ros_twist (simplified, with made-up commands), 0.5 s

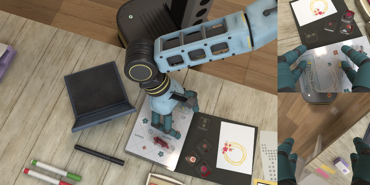R 408 54 253, 0 0 -100, 0 100 0, 112, tips 19 -66 131, 19 66 131, -19 66 131, -19 -66 131. L 310 554 43, -27 50 -82, 88 47 0, 67, tips 19 42 131, 19 -41 131, -19 -43 131, -19 44 131. Camera 486 663 738, -15 -30 -94, -90 44 1

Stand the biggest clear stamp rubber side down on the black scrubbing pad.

right_twist: {linear: {x: 0.000, y: 0.000, z: 0.000}, angular: {x: 0.00, y: 0.00, z: 0.00}}
right_gripper: {position: 0.112}
right_thumb: {thumb_x: 0.000, thumb_y: 0.000, thumb_z: 0.000}
right_index: {index_x: 0.000, index_y: 0.000, index_z: 0.000}
right_middle: {middle_x: 0.000, middle_y: 0.000, middle_z: 0.000}
right_ring: {ring_x: 0.000, ring_y: 0.000, ring_z: 0.000}
left_twist: {linear: {x: 0.019, y: -0.011, z: 0.150}, angular: {x: 0.03, y: -0.01, z: -0.06}}
left_gripper: {position: 0.067}
left_thumb: {thumb_x: 0.000, thumb_y: 0.000, thumb_z: 0.000}
left_index: {index_x: 0.000, index_y: 0.000, index_z: 0.000}
left_middle: {middle_x: 0.000, middle_y: 0.002, middle_z: 0.000}
left_ring: {ring_x: 0.000, ring_y: -0.004, ring_z: 0.001}
